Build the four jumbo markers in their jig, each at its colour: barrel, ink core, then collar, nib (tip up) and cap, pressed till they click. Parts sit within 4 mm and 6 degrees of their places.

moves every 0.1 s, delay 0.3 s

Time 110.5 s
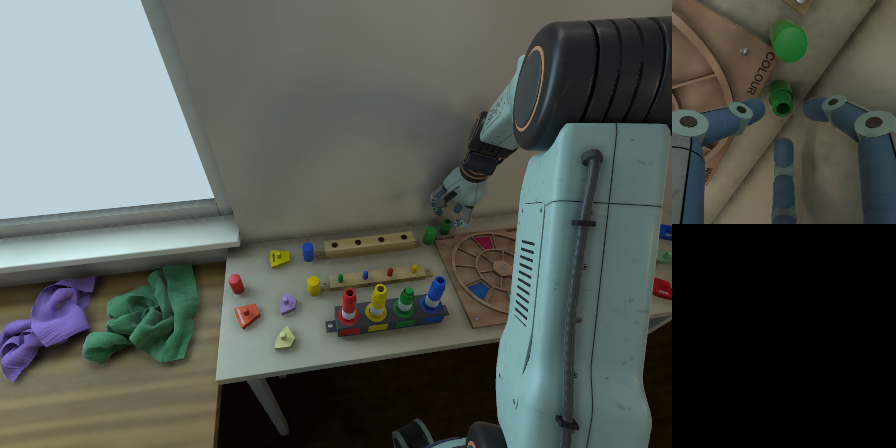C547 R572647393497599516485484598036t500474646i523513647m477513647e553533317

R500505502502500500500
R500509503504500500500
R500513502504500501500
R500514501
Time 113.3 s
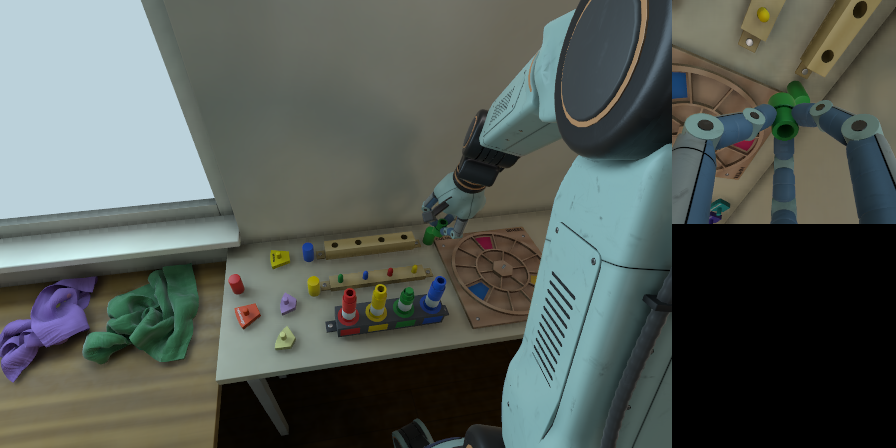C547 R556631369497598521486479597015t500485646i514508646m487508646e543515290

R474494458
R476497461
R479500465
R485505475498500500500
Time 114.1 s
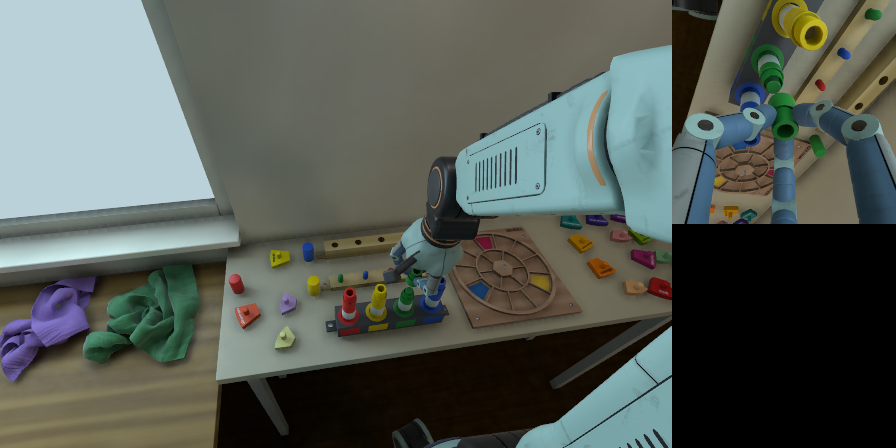C547 R536627335498598519486480597015t500485646i514508646m487508646e541508258

hold
R500501501498500500500
R500503502494500500500
R500505502493500499500
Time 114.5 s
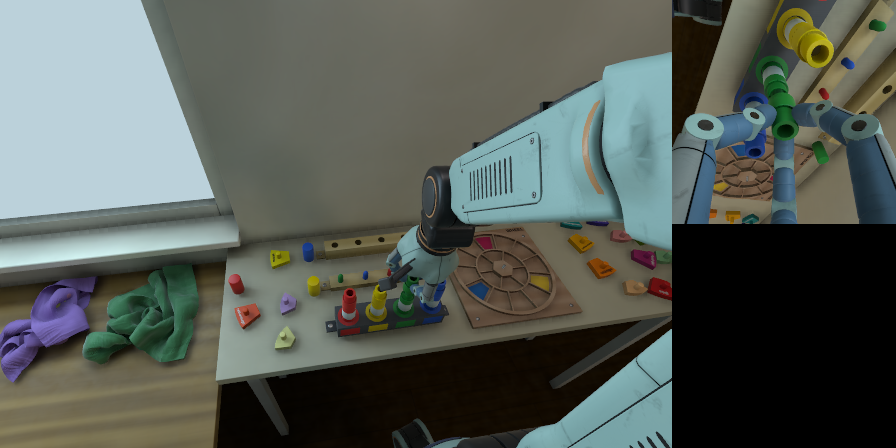C547 R535628333498598519486481597015t500485646i514508646m487508646e541508258

R500505501
R500505500
R500505499
R500505499
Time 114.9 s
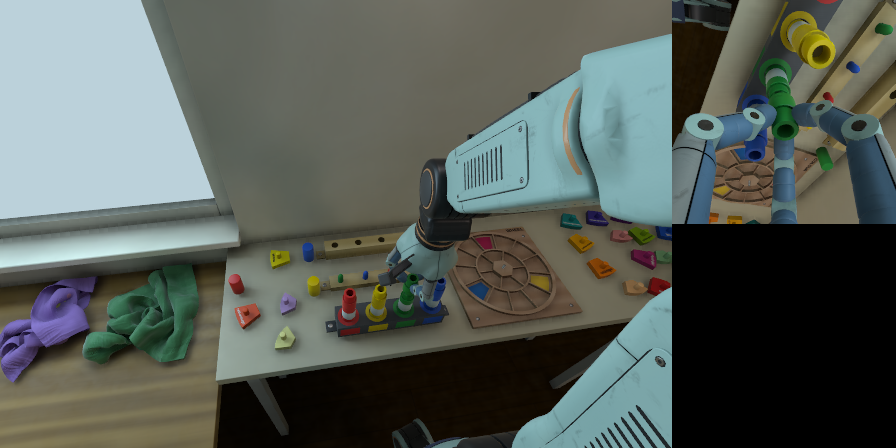C547 R535629334498599512486488598015t500485646i514508646m487508646e540508262

R500504500
R500504501
R500505500
R500505500
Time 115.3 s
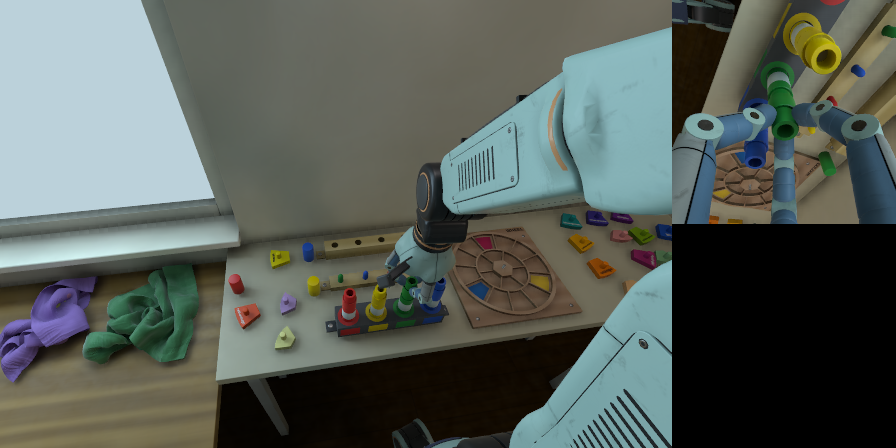C547 R535632333499599511486489598015t500485646i514508646m487508646e540509264

R500505500
R500505500
R500505500
R500506500
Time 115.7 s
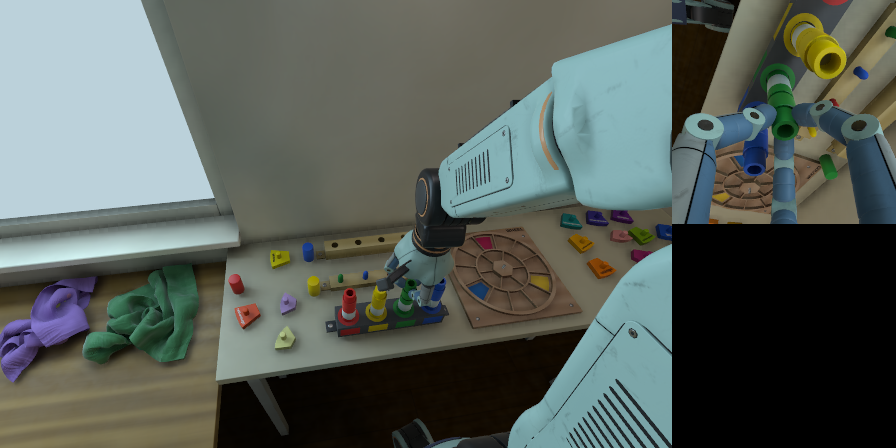C547 R535634334499599511486489598015t500485646i514508646m487508646e540509266

R500508500
R500508500
R500500501
hold
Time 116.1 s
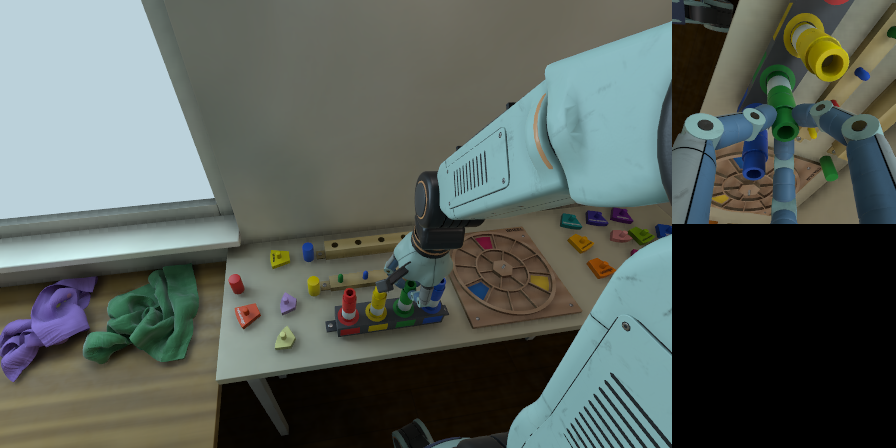C547 R535635334499599512486488598015t500485645i514508646m487508646e539509268

R500502500
hold
R500501500
hold
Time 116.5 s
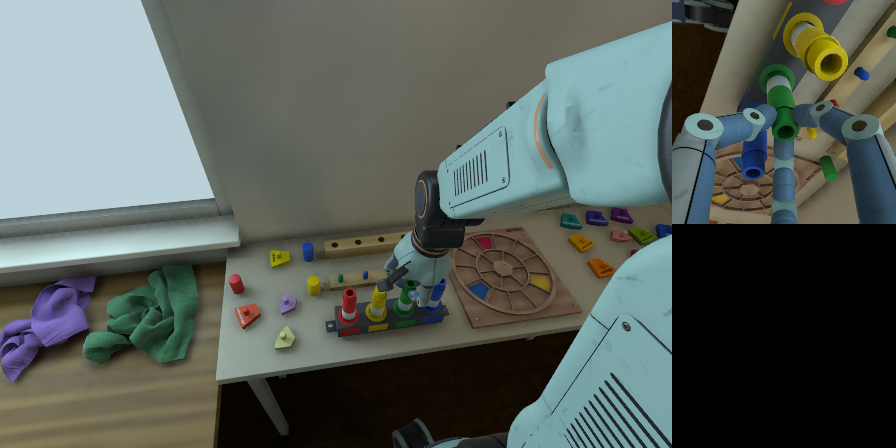C547 R535635334499599511486489598015t500485645i514508646m487508646e540509267

Rt500512494i484491491m517491490
Rt500505498i493496497m507496497
R500500500t500499500i501500500m499500500
R500499500t500497500i502501500m497501500
R500498500t500495500i504502500m496502500
R500491500t500491500i507504500m492505500
R500482501
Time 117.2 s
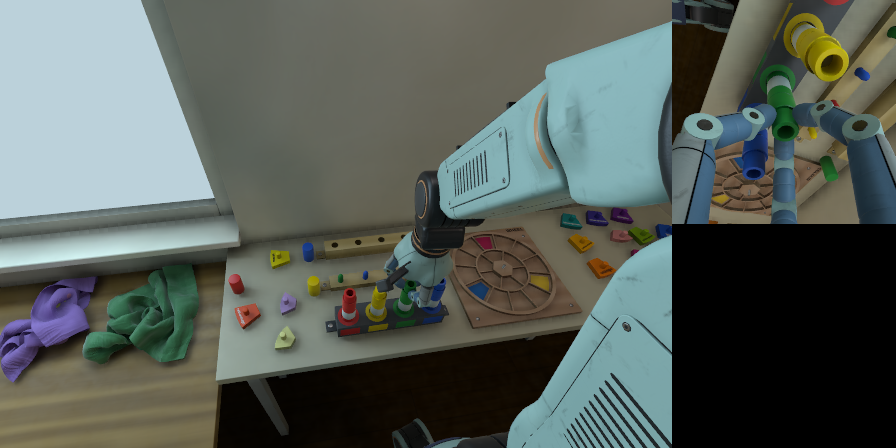C547 R535634334499599511486489598017t500484646i515508646m486508646e540509267

R498476511499500500500m496503500
R496476524497500500500t500503501i498499501m502499501
R495492535495500500500t500503500i495497499m505497499
R494512541494500499500t500502500i498499500m502498500
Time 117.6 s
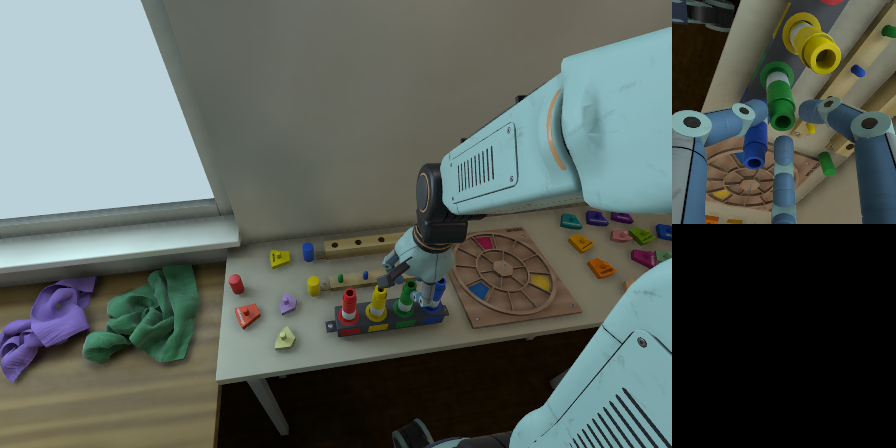C547 R535630334499599511486489598032t500475646i521512646m479512646e540508263

R494527539495500499500t500504499i494497498m506497498
R495536532497499500500t500510496i488493494m513493494
R496539521498500500500t500501499i498499499m502499499
R498537512t500498501i504503502m496502502
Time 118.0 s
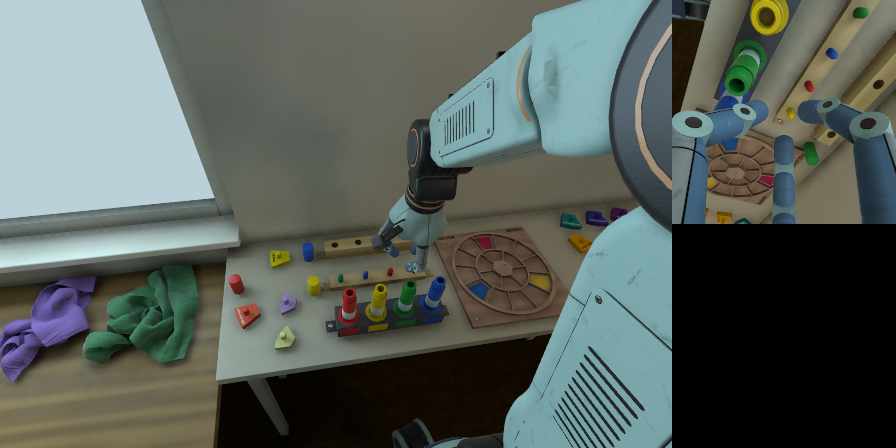C547 R533627347499600505486495599028t500477646i519511646m481511646e538511276

R499529506500500500500t500495503i507504504
R500521502
R500511500
hold
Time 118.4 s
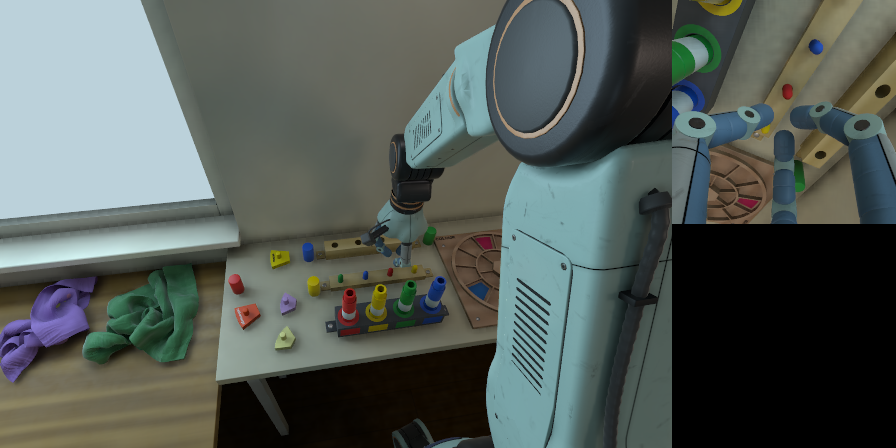C547 R531643358500600500486500599019t500480645i514508644m486508644e536519296

hold
hold
R500504500
R500508500
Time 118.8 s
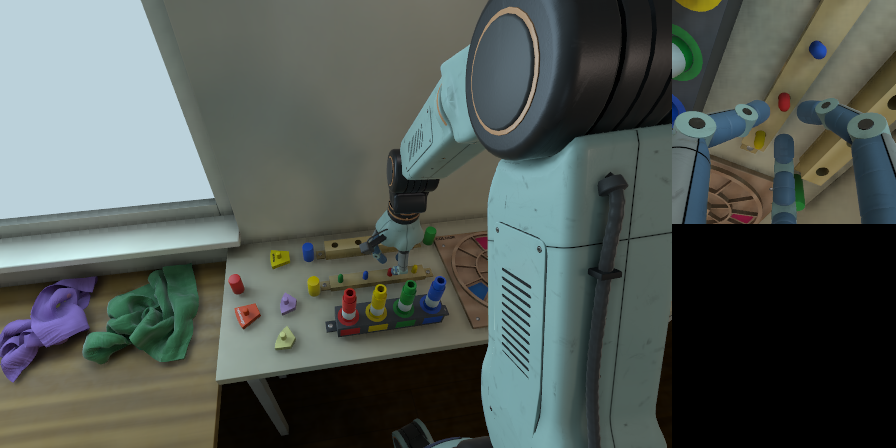C547 R531649358500600500486500599026t500478647i518510647m482510646e535521301

R500511501
R500513501
R500512500
R500510500t500505500i496497500m504498500
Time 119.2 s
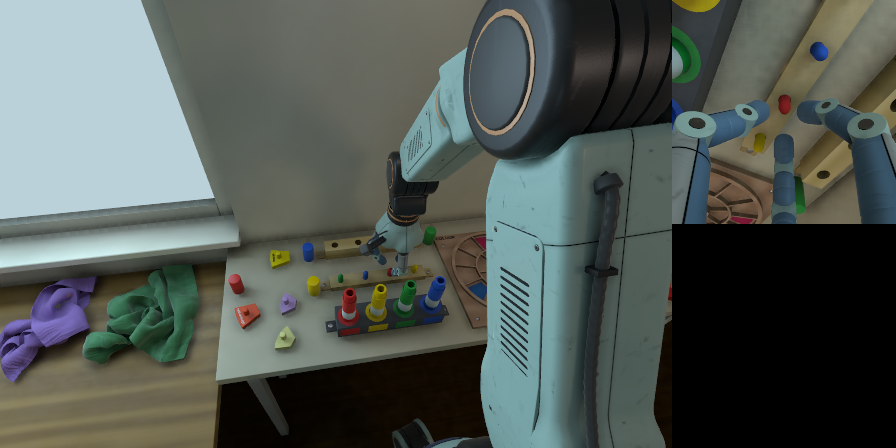C547 R531650358500600500486500599026t500478647i518510647m482510646e535522302

R500507499
R500504500t500506500i495497500m504498500
Rt500505500i495498500m504497500
R500500500t500505500i495498500m504498500
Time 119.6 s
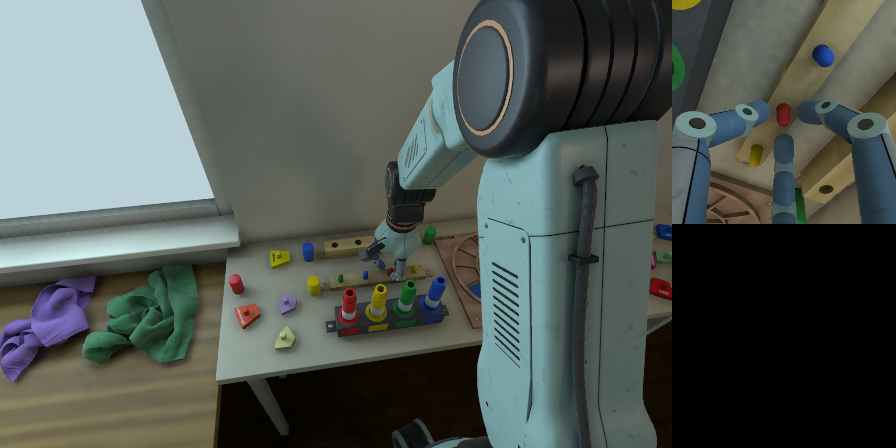C547 R531656359500600500486500599025t500479647i518510647m483510647e535524306

Rt500505500i495497500m504497500
Rt500505500i495497500m504497500
Rt500502499i497498498m502499499
Rt500506496i492495494m508496495
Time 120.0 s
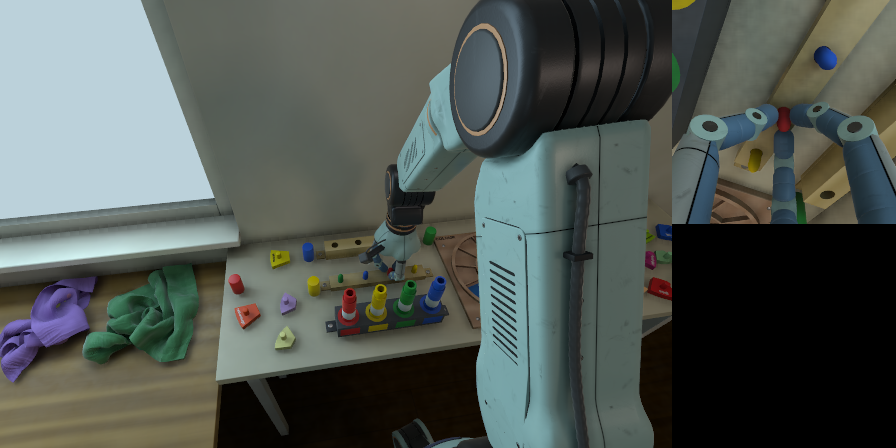C547 R531657358500600500486500599012t500486647i512507647m488507647e535525306

R500499500t500510494i487492491m513493492
R500492500t500511494i486492491m514492491
R499482499
R496471495m513493492
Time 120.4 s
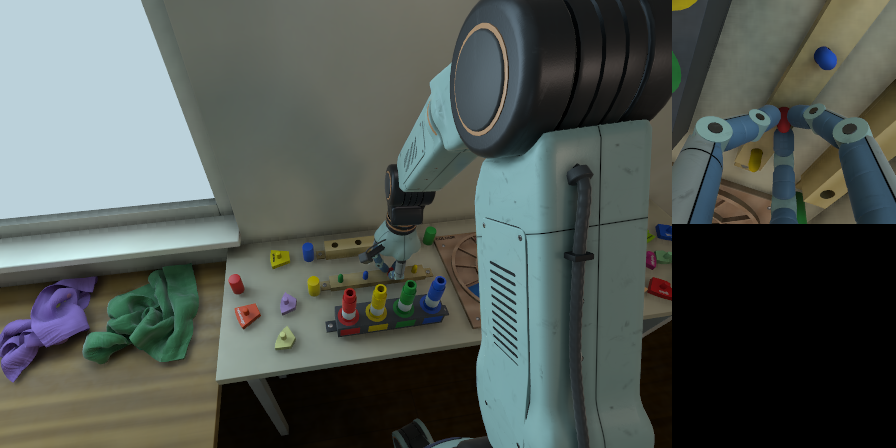C547 R531657358500600500486500599008t500488647i510506647m489506647e535525306

R492464491
R486463484
R481464478
R477468473
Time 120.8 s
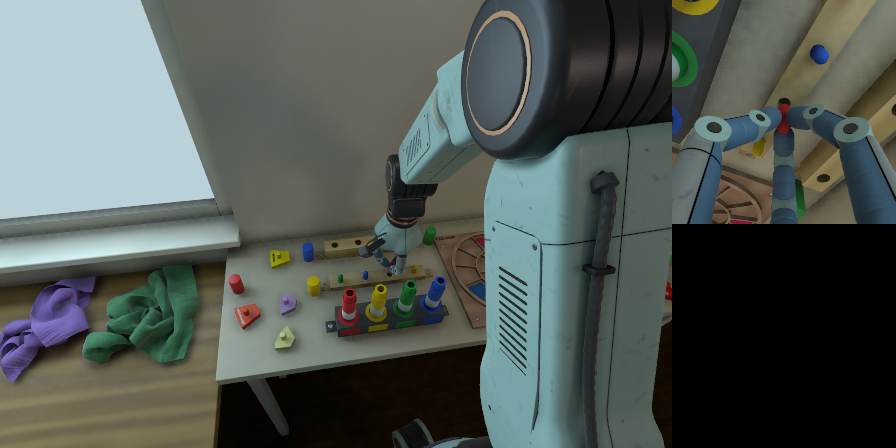C547 R530649357500600500486500599007t500489646i510506646m490506646e535521300

R475473471
R473476470
R474479470
R475483471
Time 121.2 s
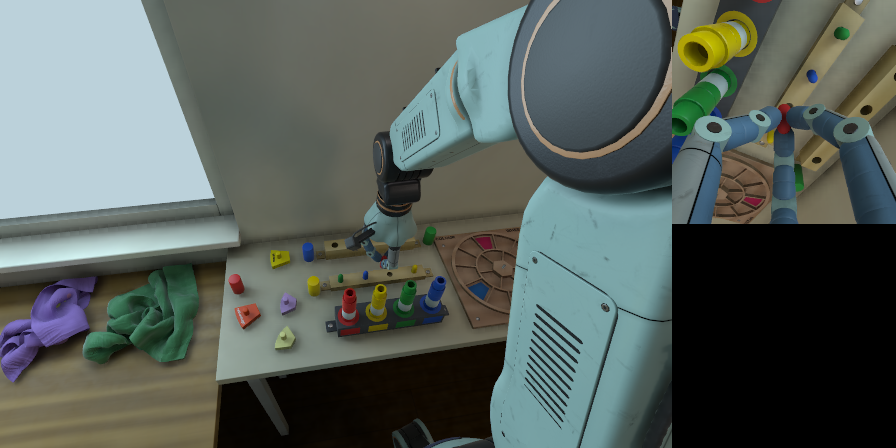C547 R522633348500600501486499599007t500489646i510506646m490506646e536513284

R478489474
R484497482
R490503489
R495503495
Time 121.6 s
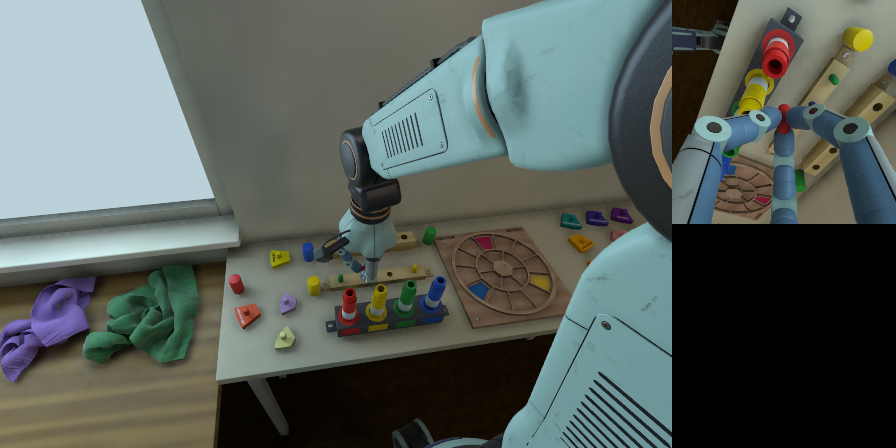C547 R511624335500600501486499599007t500489646i510506646m490506646e538510270

hold
hold
hold
R500502501
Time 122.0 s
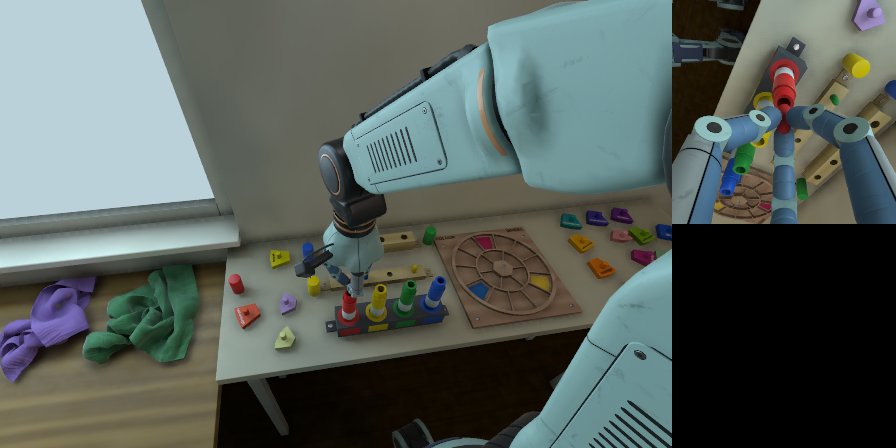C547 R506624329500600500486500599007t500489646i510506646m490506646e539509268

R500504500500500499500
R500505500
R500505500
R500505500
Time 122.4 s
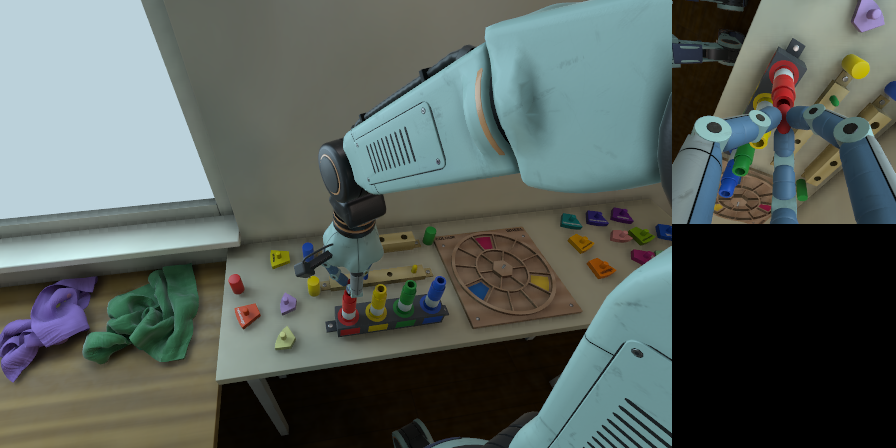C547 R506624329500600500486500599007t500489646i510506646m490506646e539509268

R500505500
R500505500
R500505500
R500505499
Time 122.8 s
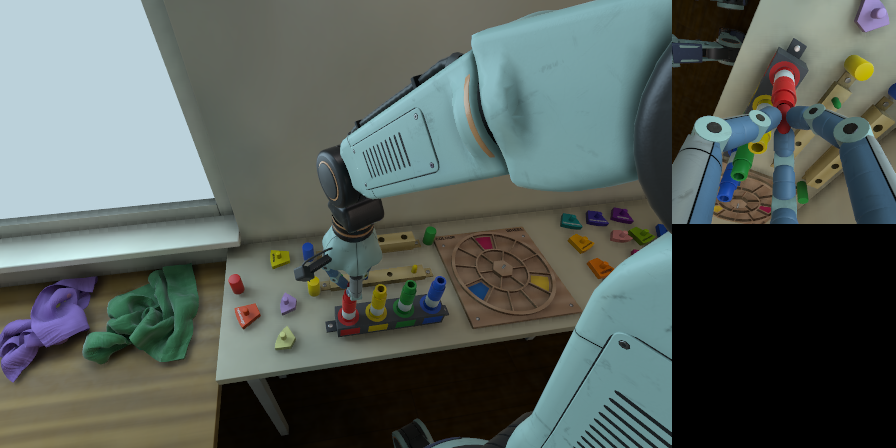C547 R506626329500600500486500599007t500489646i510506646m490506646e538509270

R500505499
R500505500
R500505501
R500505500
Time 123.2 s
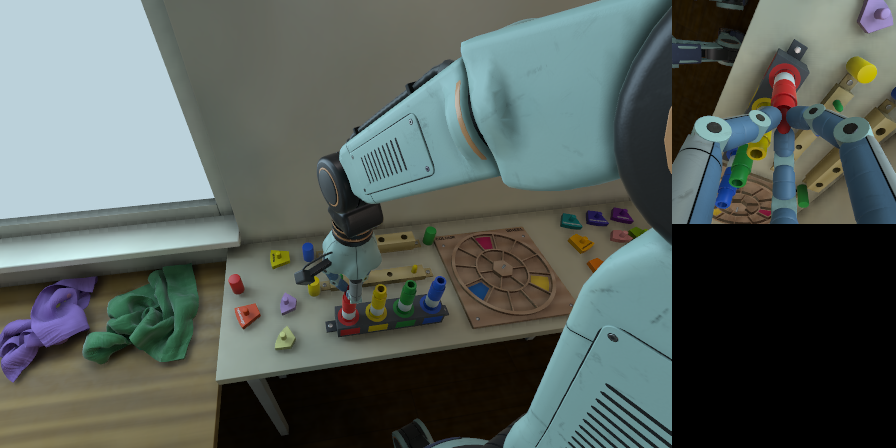C547 R506629329501600500486500599007t500489646i510506646m490506646e538510271

R500507500
R500500500i487494493m513492493
Ri487493493m513493493
hold
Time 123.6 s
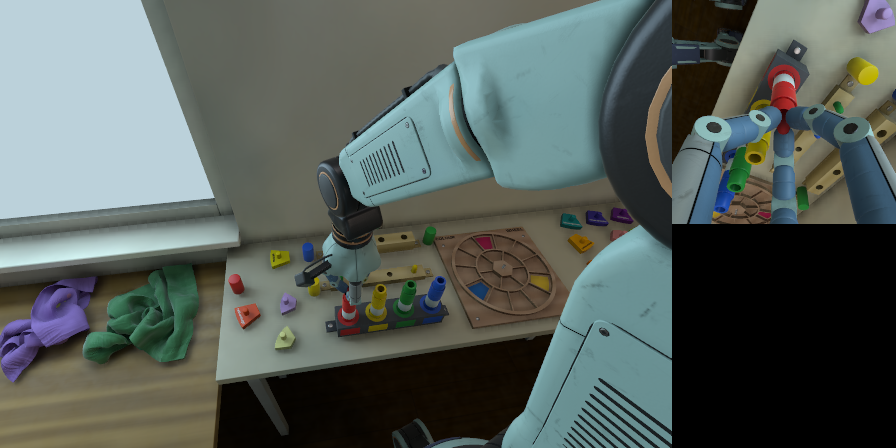C547 R506630329500600500486500599007t500489646i509505646m489506646e537510272

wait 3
Rt500509495i488493493m512493493
R501499500t500504498i495497497m506497497
Rt500499500i501500500m499500500
R500497500t500498500i502501500m498501500
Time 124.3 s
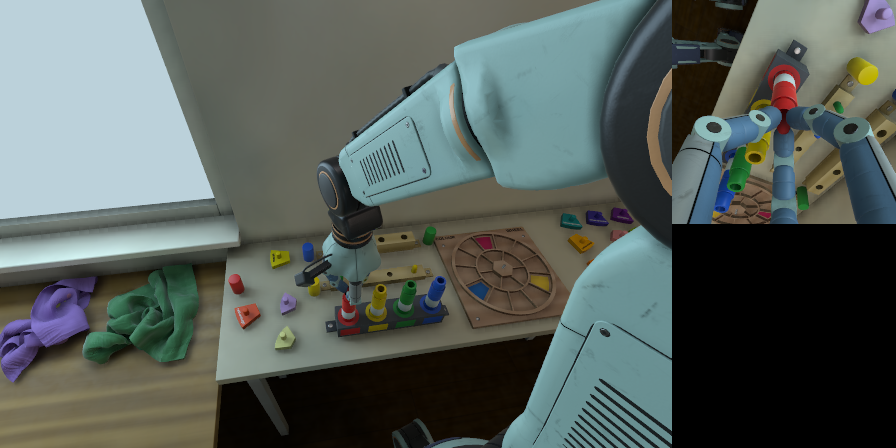C547 R506630329500600500486500599007t500489646i509506646m489506646e537510272

R499489500t500496500i503502500m496502500
R499481503t500491500i508505500m493504500
R498479517i507504500
R496484532t500495500m496503500
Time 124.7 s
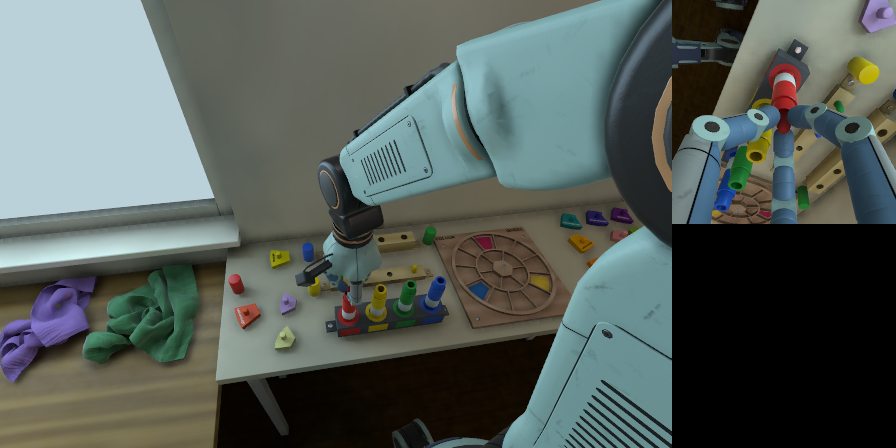C547 R506629329500600500486500599010t500487647i511506646m488507646e537510271

R494502540
R494520541
R495533535
R497540525
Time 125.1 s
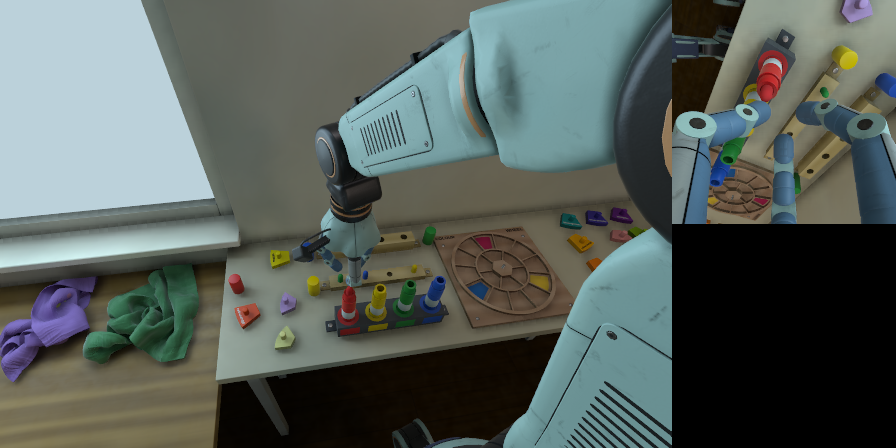C547 R505621337500600500486500599026t500479646i518510646m482510646e537510272

R498542515
R499540508501499501500
R499531504
R500521501
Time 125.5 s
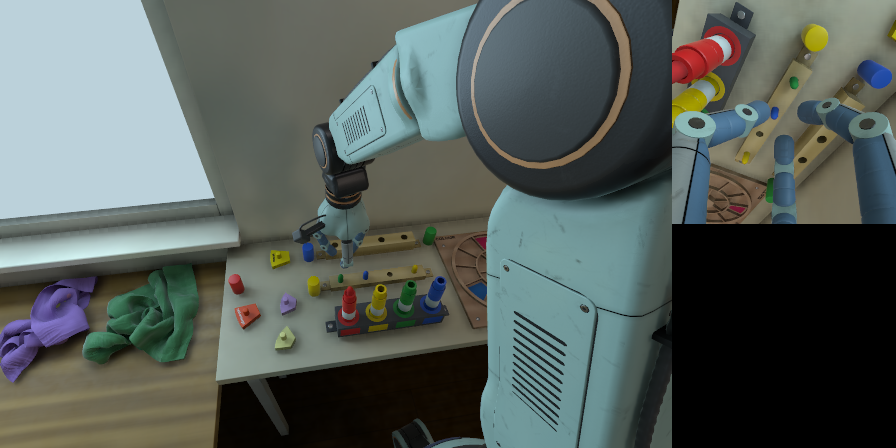C547 R503634352501600499486501599027t500478646i518511646m481511646e529517290

R500510500
hold
hold
hold
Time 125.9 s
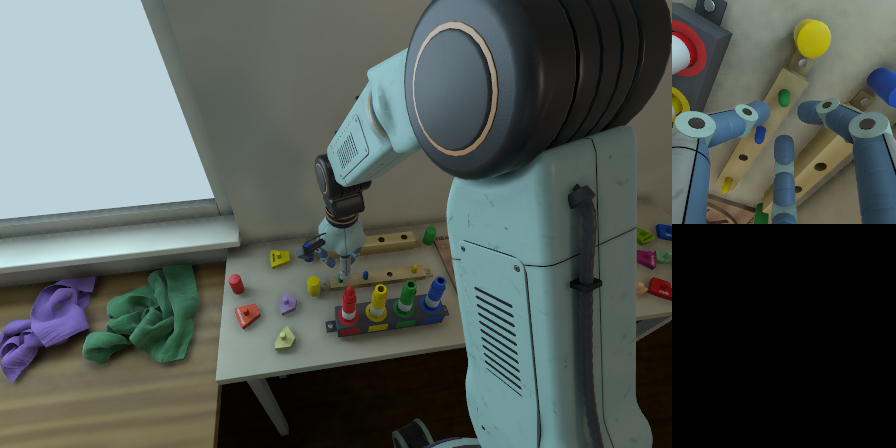C547 R502648354500600500485500599027t500478646i518511646m481511646e526522299

R500504499
R499508499
R499511500
R500513500
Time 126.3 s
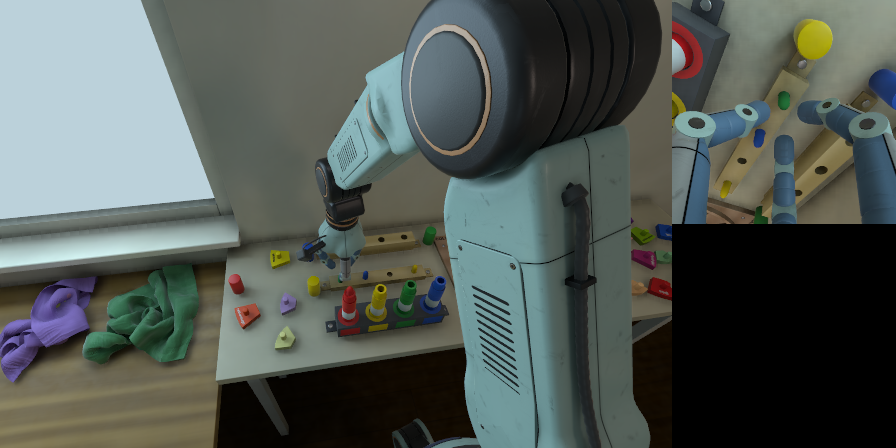C547 R502649354500600500485500599027t500478646i518511646m481511646e526522299

R500512500
R500510500t500505500i496498500m503498500
R500507500
R500504500t500505500m503498500
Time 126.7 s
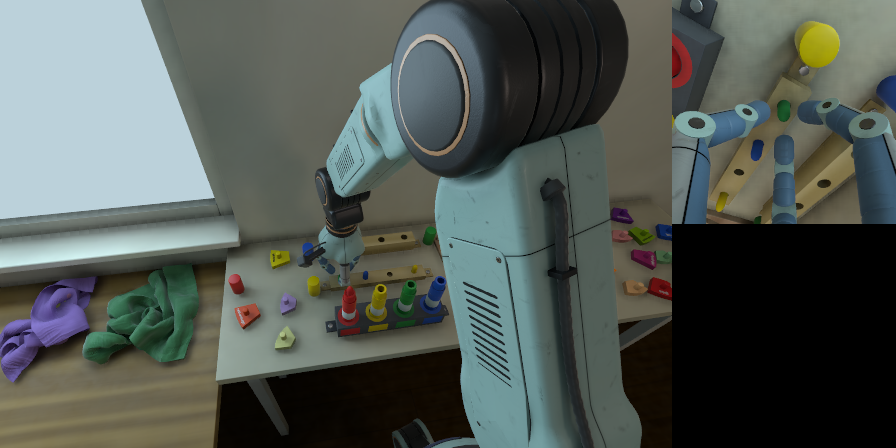C547 R502654354500600500485500599027t500478646i518511646m481511646e524524302

Rt500505500i496498500m504498500
Rt500505500i496498500
Rt500505500i496498500m504498500
Rt500505500i496497500m504498500
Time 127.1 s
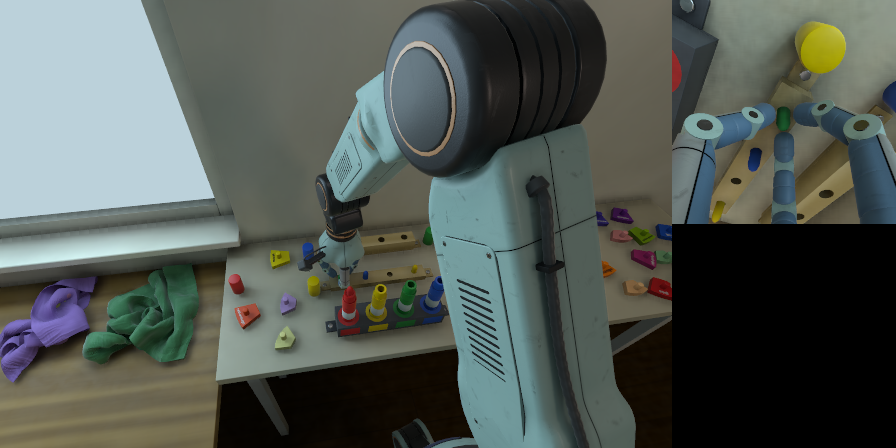C547 R502656354500600500485500599018t500484646i515509646m484509646e523526304

Rt500505500i496497500m504498500
Rt500501499i499499499m501499499
R500499500t500504497i494496496m506496496
R500492500t500508495i489494493m511493493
